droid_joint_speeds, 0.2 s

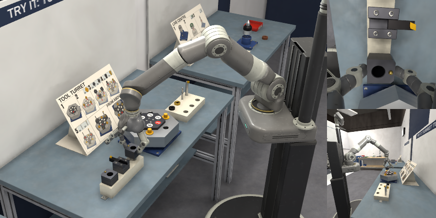R joints -24 43 -24 91 5 57 14, 664 70 918, 3 -2 -100, 81 -58 3, 48, tips 0 -38 176, 30 111 168, 0 33 178, -30 109 168. Torso joints 772. Base. Camera 699 1713 2133, -9 -84 -53, -99 10 1

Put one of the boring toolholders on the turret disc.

[-0.05, -0.30, -0.11, -0.05, -0.25, 0.40, -0.02, 0.78, 0.000, 0.000, 0.000, 0.000, -0.017, 0.010, 0.000, 0.000, 0.000, 0.000, -0.025, 0.017, 0.000, 0.000, 0.000, 0.00]
